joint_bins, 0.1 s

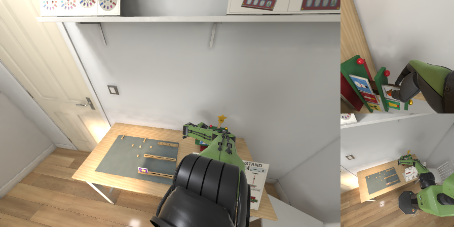R joints -17 57 63 -79 54, 140 -739 204, -77 -29 -57, 31 -95 7, 6, tips 15 31 124, 15 62 125, 6 43 73, -10 41 66. Torso joints 894. Base. Head -60 39. Camera 92 -75 881, 39 -68 -63, -87 -50 0

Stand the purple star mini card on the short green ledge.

132 130 135 118 124 17 128 128 128 128 128 128 128 128 128 128 128 128 128 128 128 128 128 128
